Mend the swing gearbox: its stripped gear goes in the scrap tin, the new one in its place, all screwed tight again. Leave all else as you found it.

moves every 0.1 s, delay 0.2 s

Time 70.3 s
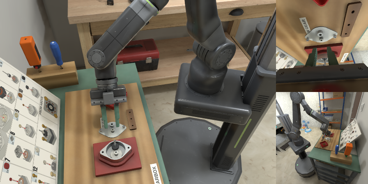C547 R477664364508583445599500515027e527540412

R501514500
R500512501
R501509501
R501506501
R501503501
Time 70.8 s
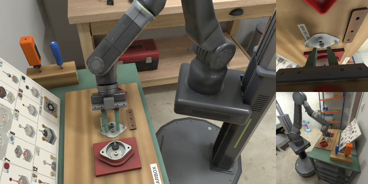C547 R477671364508583445599500515027e523543410

hold
hold
R500499500500500500474
hold
hold
hold
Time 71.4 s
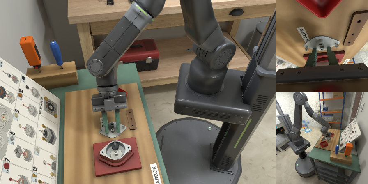C547 R477672364508583445599500515027e522544410

hold
hold
R501489501
R502478500
R503466497
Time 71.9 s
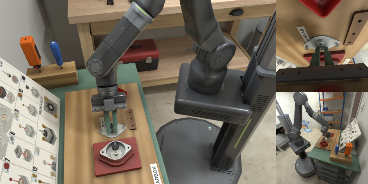C547 R477672364508583445599500515011e522544410

R503459492
R505462478
R508472463
R509483456
R509492458
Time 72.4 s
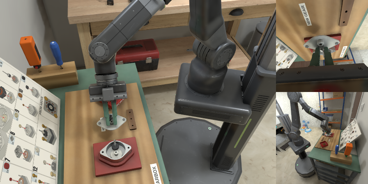C547 R478654359508583445599500515011e534537413

R507501468
R505506480
R502504491
hold
hold
